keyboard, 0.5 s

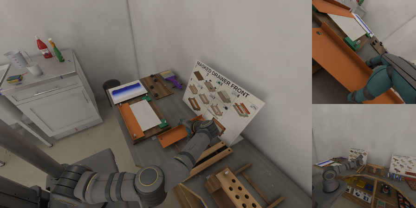R 122 662 448, -7 99 14, -45 -15 88, 69, tips 12 2 105, 18 86 105, 3 80 105. Base. Camera 703, -4 71 71, 100 5 0

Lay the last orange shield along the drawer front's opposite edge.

> a29 r45 w29 k6 e15 l2 x15
